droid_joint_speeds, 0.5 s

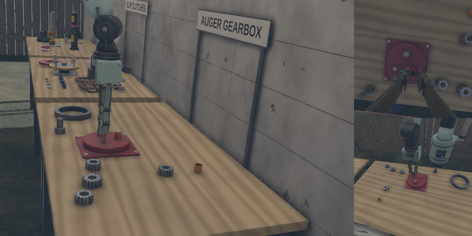R joints 22 36 118 0 26 -22, 643 -249 92, 0 0 -100, 0 -100 0, 24. Torso joints 105. Camera 393 -1559 546, 35 89 -29, 93 -34 10

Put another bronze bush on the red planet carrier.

[0.00, 0.04, 0.01, 0.00, -0.04, 0.00, 1.00, 0.000]
